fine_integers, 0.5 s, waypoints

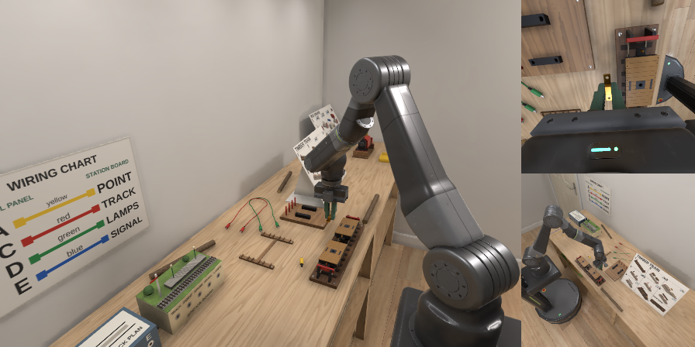R 445 -345 82, 0 0 -100, -100 0 0, 11. Base. Camera 149 589 651, 49 -79 -38, -86 -51 -6
44523,-34535,8204,22206,-22199,68,1111,0,0,0

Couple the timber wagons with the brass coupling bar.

38095,-26572,8794,22235,-22176,-5,45,14,2,-6
